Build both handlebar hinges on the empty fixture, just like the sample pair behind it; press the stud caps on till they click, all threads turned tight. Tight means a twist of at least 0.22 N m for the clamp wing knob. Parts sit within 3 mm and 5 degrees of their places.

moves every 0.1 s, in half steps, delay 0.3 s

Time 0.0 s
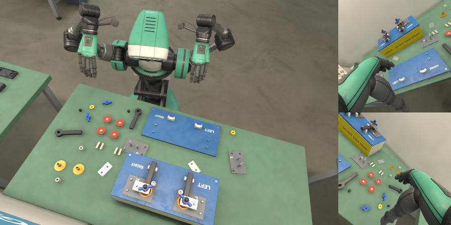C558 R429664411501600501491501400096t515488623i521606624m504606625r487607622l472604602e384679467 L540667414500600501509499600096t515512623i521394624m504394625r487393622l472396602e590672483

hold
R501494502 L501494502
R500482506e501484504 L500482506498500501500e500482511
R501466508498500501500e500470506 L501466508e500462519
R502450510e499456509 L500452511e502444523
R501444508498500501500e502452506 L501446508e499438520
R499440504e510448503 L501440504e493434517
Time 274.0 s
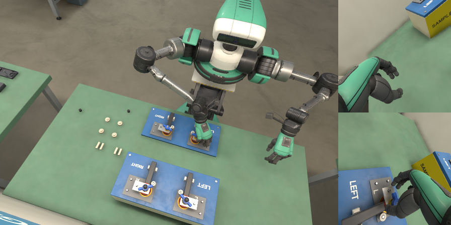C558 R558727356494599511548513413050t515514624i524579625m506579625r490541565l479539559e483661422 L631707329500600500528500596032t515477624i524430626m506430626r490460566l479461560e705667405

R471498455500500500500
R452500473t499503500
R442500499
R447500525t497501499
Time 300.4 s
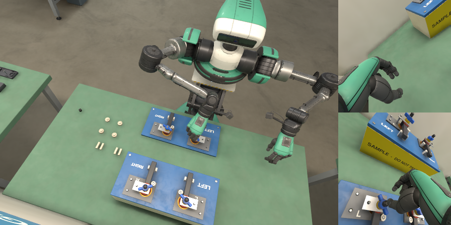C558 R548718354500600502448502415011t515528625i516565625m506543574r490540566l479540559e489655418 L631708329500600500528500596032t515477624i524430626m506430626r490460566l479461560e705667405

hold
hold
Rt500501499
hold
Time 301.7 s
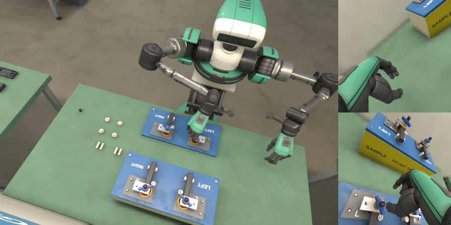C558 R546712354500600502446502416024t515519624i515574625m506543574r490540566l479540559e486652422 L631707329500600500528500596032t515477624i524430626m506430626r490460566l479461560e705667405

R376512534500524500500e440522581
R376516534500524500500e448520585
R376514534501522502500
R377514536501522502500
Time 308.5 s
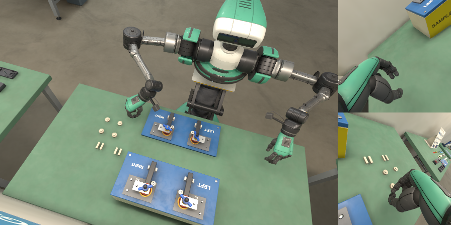C558 R476718378500600501406500466002t515535624i516559625m507545563r490543556l478542551e463666462 L631707329500600500527500596032t515477624i524430626m506430626r490460566l479461560e705667405

R614488474501486497500
R596502476500488500500
R572518482500490500500
R539524490
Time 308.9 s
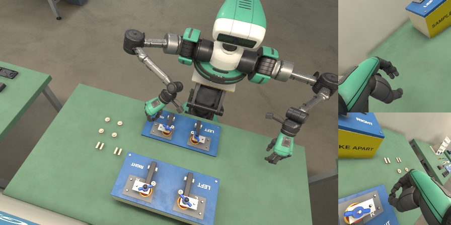C558 R501714372500600501410501456002t515535624i516559625m507545563r490543556l478542551e469658445 L631707329500600500527500596032t515477624i524430626m506430626r490460566l479461560e705667405

R512520498t502511497
Rt502507498i500492497
Rt502504499i500495499m500500501r500499501l501499501
R500498500499500498500m500500502r500499502l501499502
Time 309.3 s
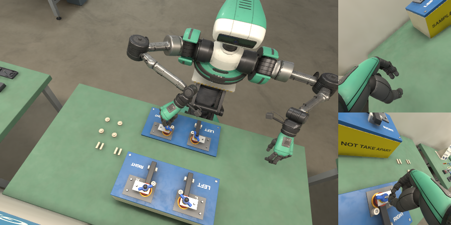C558 R514717369500600502412500452002t515535624i516559625m507545563r490543556l478542551e473658437 L631707329500600500528500596032t515477624i524430626m506430626r490460566l479461560e705667405

Rm500500503
R500500500t500505499i501494498r500500502
R501502497499498503500
R501504496
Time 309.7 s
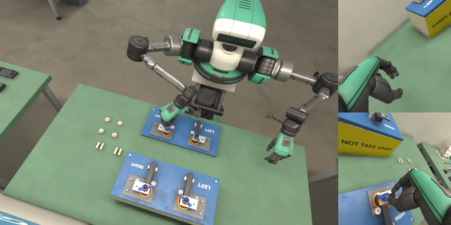C558 R514718369501600501412501452003t517534624i516559626m507545564r490542558l479541552e472658438 L631707329500600500528500596032t515477624i524430626m506430626r490460566l479461560e705667405

R501504497499500503500
R502504499
R501506502
R500506500
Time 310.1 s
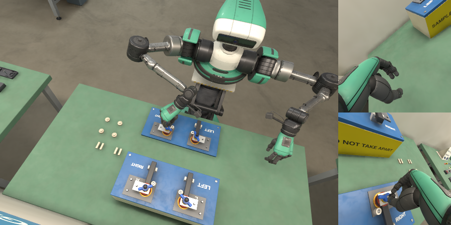C558 R514719368499600501413500451003t516534625i516559625m507545566r490542559l479541553e473658437 L631707329500600500528500596032t515477624i524430626m506430626r490460566l479461560e705667405

R500506500
R500506500
R500506500
R500504500
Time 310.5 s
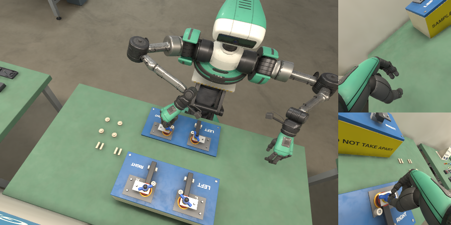C558 R514720368499600501413499451003t516534625i516559625m507545566r490542559l479541553e473659436 L631707329500600500528500596032t515477624i524430626m506430626r490460566l479461560e705667405

R500504500
R500504500
hold
R501502502
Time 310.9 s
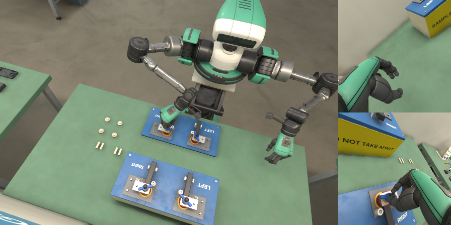C558 R514721368499600501413499451003t516534625i516559625m507545566r490542559l479541553e473659436 L631707329500600500528500596032t515477624i524430626m506430626r490460566l479461560e705667405

Rt500507498m500499501r500499500l500500501
Rt500508498i501493498
Rt500506498i501494498m500500499r500500499l501500500
R498500501t500502500i500498500m500501499r500501500l500500499
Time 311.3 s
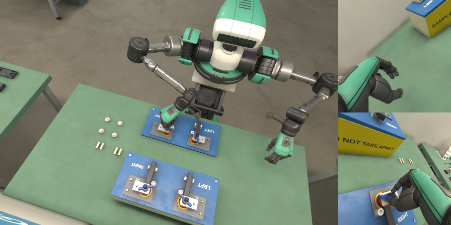C558 R514722368499600501413499451003t516534625i516559625m507545566r490542559l479541553e473659436 L631707329500600500528500596032t515477624i524430626m506430626r490460566l479461560e705667405

R498498501t500499500i500501500
R500496500t500498500i500501500
R500492500t500498500i500502500
R500488500t500497500i499502500
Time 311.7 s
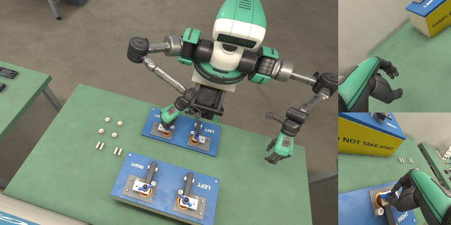C558 R514722368499600501413499451003t516534625i516559626m507545565r490542559l478541553e473659436 L631707329500600500528500596032t515477624i524430626m506430626r490460566l479461560e705667405

R500482500t500496500i499505500m500500502r500499501l501500501
R500478500499500498500m500498504r500498503l500500502
R496478499501500496500m500499504r500499504
R476486494t499499500r500499505
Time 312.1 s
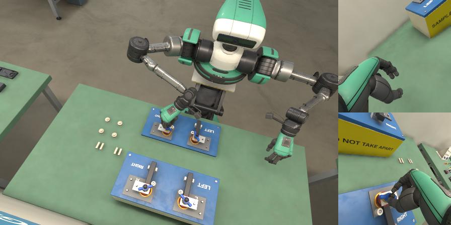C558 R514720368499600501413499451008t516531625i515562626m507545566r490542559l478541553e473659437 L631707329500600500528500596032t515477624i524430626m506430626r490460566l479461560e705667405

R462494488502500499500t499500500m499500502r500499503l501498503
R469502492m499500502r500500502l501498504
R488504496m500500502r500500501
R500504500m500500502l500500502
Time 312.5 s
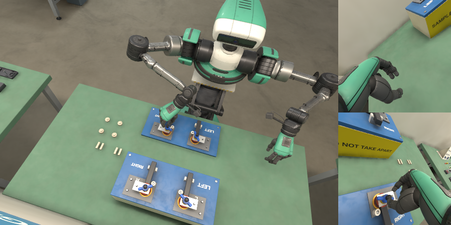C558 R511716368501600501413501451011t515528625i515566626m507544570r490540564l478541555e471659439 L631707329500600500528500596032t515477624i524430626m506430626r490460566l479461560e705667405

Rm500500502
Rm500500502
hold
hold
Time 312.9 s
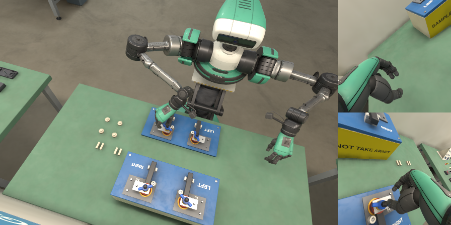C558 R508717367501600502413501451011t515528625i515566626m506543572r490540566l479539559e471659440 L631707329500600500528500596032t515477624i524430626m506430626r490460566l479461560e705667405

R501502502
R501506504498502501500
R501508502
R498508501
R498512501
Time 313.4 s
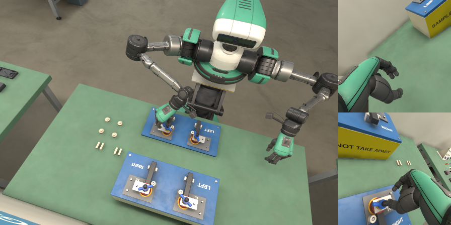C558 R508718367501600501413501452011t515528625i515566626m506543574r490540566l479539559e471659440 L631707329500600500528500596032t515477624i524430626m506430626r490460566l479461560e705667405

R498516501
R500518500e501498497
R498520501
hold
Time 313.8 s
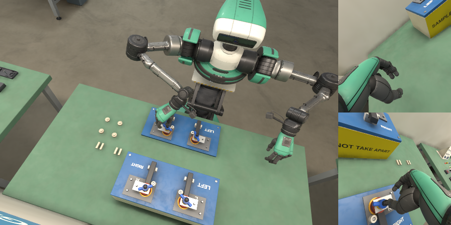C558 R509718367501600500412501452011t515529624i515566626m506543574r490540566l479539559e471660440 L631707330500600500528500596032t515477624i524430626m506430626r490460566l479461560e705667406

Rt501499500
R497512499
R497506499t501498501
R497496499
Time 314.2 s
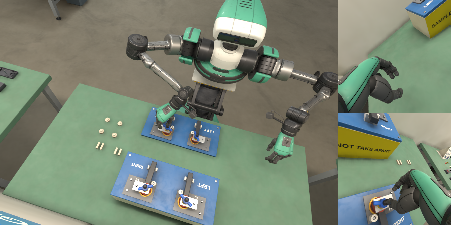C558 R509718367501600500412501452010t515529624i515566626m506543574r490540566l479539559e471659440 L631707330500600500528500596032t515477624i524430626m506430626r490460566l479461560e705667406

R498490501
R500490500
hold
Rt500501500
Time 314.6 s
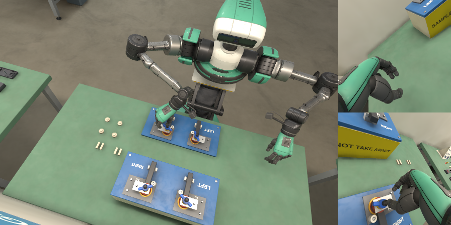C558 R508718367501600501412501452012t515528625i515566626m506543574r490540566l479539559e471659440 L631707329500600500528500596032t515477624i524430626m506430626r490460566l479461560e705667406

R500498500
Rt499499500i500501500
R500494500t499493500i500507500
R500488500t500491500i500508500
R500482500
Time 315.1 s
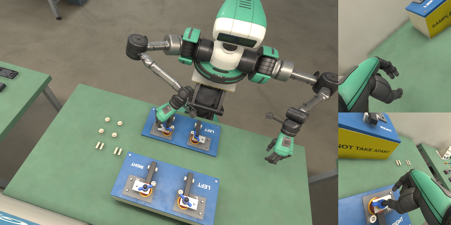C558 R508717367500600501412501452012t515528625i515566626m506543574r490540566l479539559e471658440 L631707329500600500528500596032t515477624i524430626m506430626r490460566l479461560e705667406

R498474505
R488458519
R475442537
R461438557
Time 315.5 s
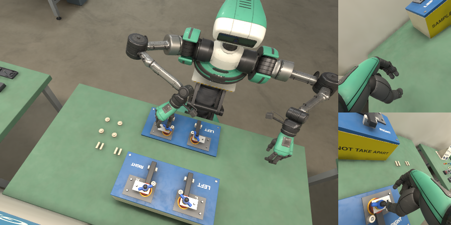C558 R508713367500600501412501452024t515519625i515574626m506543574r490540566l479539559e471657441 L631707329500600500528500596032t515477624i524430626m506430626r490460566l479461560e705667406

R453444566
R459458557
R471470542501500502500
R487484522
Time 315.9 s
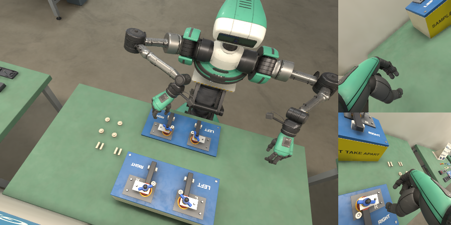C558 R501701378501600500412501452024t515519625i515574626m506543574r490540566l479539559e466658454 L631707329500600500528500596032t515477624i524430626m506430626r490460566l479461560e705667406

hold
R500500500
hold
hold
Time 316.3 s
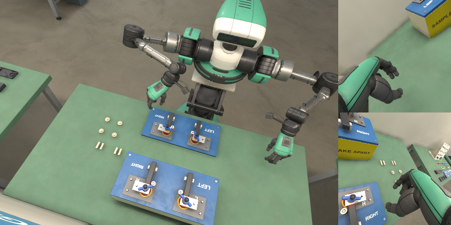C558 R497697383500600500412500452024t515519625i515574626m506543574r490540566l479539559e465659460 L631707329500600500527500596032t515477624i524430626m506430626r490460566l479461560e705667406

hold
hold
hold
R500500500
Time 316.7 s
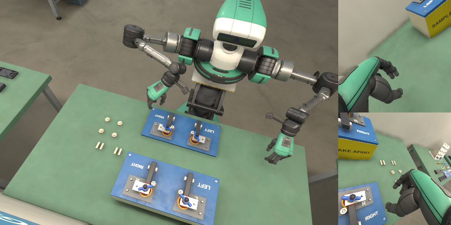C558 R497697383500600500412500452024t515519625i515574626m506543574r490540566l479539559e465659460 L631707329500600500528500596032t515477624i524430626m506430626r490460566l479461560e705667406

hold
hold
hold
hold
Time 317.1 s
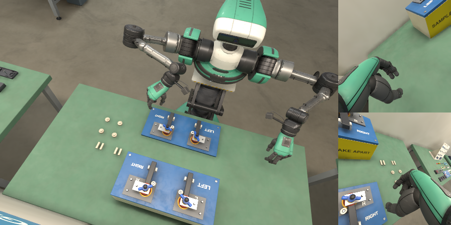C558 R497697383500600500412500452024t515519625i515574626m506543574r490540566l479539559e465659460 L631707329500600500528500596032t515477624i524430626m506430626r490460566l479461560e705667406

done
